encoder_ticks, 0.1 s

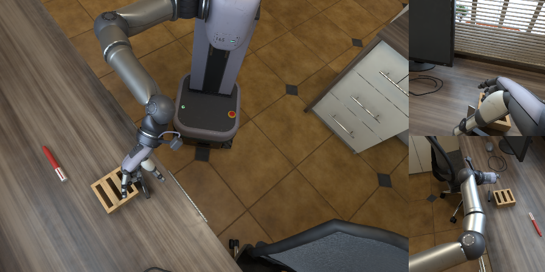R joints 99 44 86 87 47 69 -57, 682 -174 468, 57 32 -76, 53 -84 4, 61, tips 12 -11 103, 13 88 104, 5 37 62, -8 34 55. Torso joints 578. Camera 797 -73 1086, -41 5 -91, -11 99 11
3180,2543,3024,3035,2578,2831,1397,61,12,-11,103,13,88,104,5,37,62,-8,34,55,578

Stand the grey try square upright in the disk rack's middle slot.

3173,2548,3032,3036,2577,2829,1439,60,13,-11,103,13,89,104,5,37,62,-8,34,55,578
